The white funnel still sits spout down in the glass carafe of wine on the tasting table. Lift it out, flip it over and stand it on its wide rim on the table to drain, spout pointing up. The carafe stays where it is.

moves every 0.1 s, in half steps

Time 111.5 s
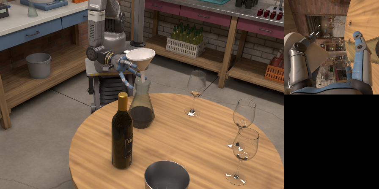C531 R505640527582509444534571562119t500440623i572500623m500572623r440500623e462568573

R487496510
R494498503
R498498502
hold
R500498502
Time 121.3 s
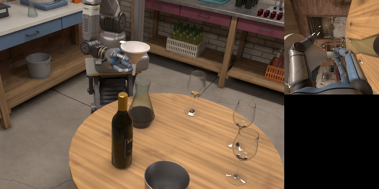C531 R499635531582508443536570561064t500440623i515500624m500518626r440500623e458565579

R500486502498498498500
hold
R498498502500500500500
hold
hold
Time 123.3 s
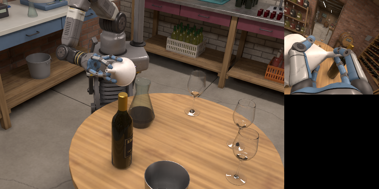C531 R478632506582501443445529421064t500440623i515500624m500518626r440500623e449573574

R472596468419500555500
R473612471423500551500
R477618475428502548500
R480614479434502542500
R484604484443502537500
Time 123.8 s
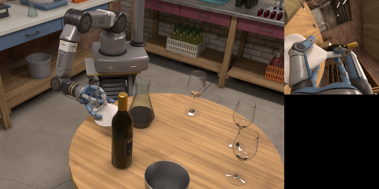C531 R471662498583498444450451428064t500440623i515500624m500518626r440500623e441601561

R491584493454502533500
R496564498465502526500
R498544500478502513500
R500528502
hold
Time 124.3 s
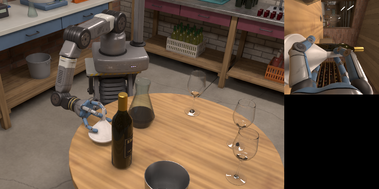C531 R470676497582497443458429443064t500440623i515500624m500518626r440500623e439618558

R500502502502500502500
R500498502
hold
R500498502
R500506502498500496500
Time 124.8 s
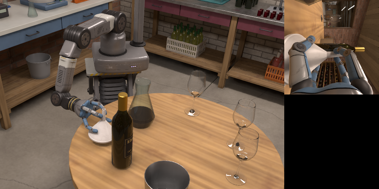C531 R470677497582498443459429442064t500440623i515500624m500518626r440500623e439618559

R502514502497500494500
R502516502497500494500
R502516502499500494500
R500512502
R500508502
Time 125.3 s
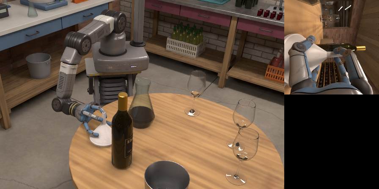C531 R471681497582493443455431443064t500440623i515500624m500518626r440500623e440625559

R500504502
R500502502
hold
hold
Ri498500499m500490496
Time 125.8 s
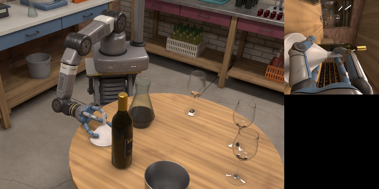C531 R471682497582493443455431443065t500440623i516500624m500518626r440500623e440626559

Ri499500500m500497499
Rt500499500i501500500m500501500r499500500
Rt500496500i501500499m500503500r496500500
Rt500494499i503500499m500505499r494500500
R498496502t500488499i528500498m500527497r489500500
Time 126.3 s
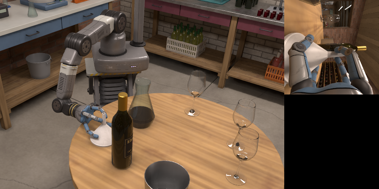C531 R471682497582493443455431443074t500435623i520500624m500523625r435500623e440626559

R493496507t500489500i554500496m500551494r491500500
R484496512t500493500i550500498m500549497
R471496521i531500498m500531498r498500500
R458492529m500511499
R449482538t500501500i502500500
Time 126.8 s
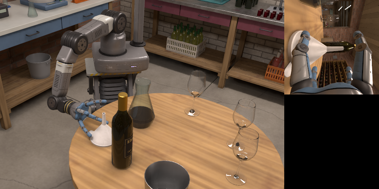C531 R463681502582493443455431443126t500426623i573500623m500574623r427500623e435625561

R445470542m500499500
R447456540t500501500
R454444535
R467440526
R478444517
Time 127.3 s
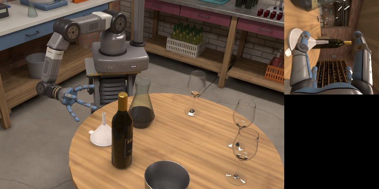C531 R451668510582493443455431443126t500427623i573500623m500573623r427500623e427614567

R489456511
R493470505
R498484502
R500494502
hold
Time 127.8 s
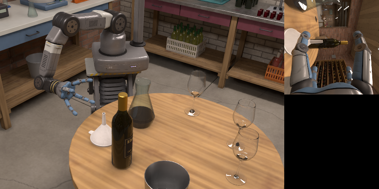C531 R450663511582493443455431443126t500427623i573500623m500573623r427500623e426608569

hold
hold
hold
hold
hold
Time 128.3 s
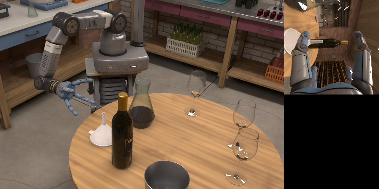C531 R450663511582493443455431443126t500427623i573500623m500573623r427500623e426608569

done
